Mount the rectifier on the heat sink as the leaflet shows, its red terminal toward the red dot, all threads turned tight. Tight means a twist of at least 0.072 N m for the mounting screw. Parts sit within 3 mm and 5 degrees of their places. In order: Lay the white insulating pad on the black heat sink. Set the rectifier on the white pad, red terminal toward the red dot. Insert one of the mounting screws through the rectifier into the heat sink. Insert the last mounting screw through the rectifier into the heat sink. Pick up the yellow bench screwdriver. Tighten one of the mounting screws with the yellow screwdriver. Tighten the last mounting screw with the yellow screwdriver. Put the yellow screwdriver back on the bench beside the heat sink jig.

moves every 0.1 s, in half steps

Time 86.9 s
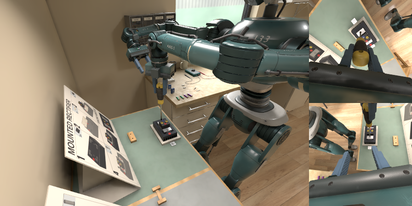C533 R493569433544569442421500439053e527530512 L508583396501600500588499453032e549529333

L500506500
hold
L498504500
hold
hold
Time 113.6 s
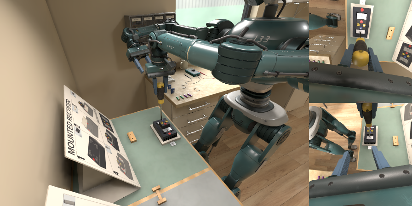C533 R493569433544569442421500439053e527530512 L508582397500600499407500464032e549530334

L500500500500392502500e502488500
L500500500500392502500
L500498498502392500500
L500500498502392500500
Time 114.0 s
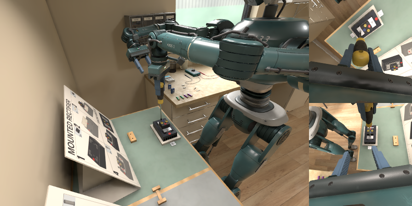C533 R493570433544569442421500439053e527531512 L508582397500600499454499411032e549528334

L500500498500392500500e502488500
L500500500500390500500
L500498500500390500500
L502500498500392500500e502488500
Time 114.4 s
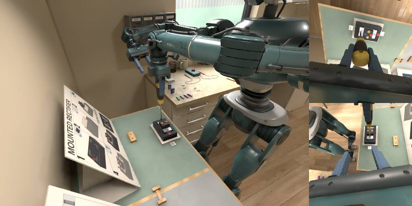C533 R493569433544569442421500439053e527530512 L508582396501600500535500406032e549526334

L502500500500396500500
L500506500500420500500
L500514500500458500500
L500510500500520500500
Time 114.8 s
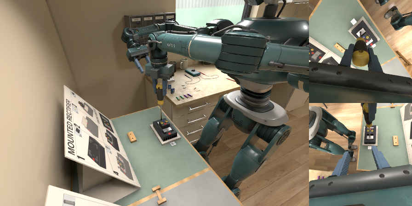C533 R493569433544569442421500439053e527530512 L508583396501600500586499448032e550525334

L500504500500574502500e500504498
L500504500500598500500
L498504500500604500500
L498504500500604500500
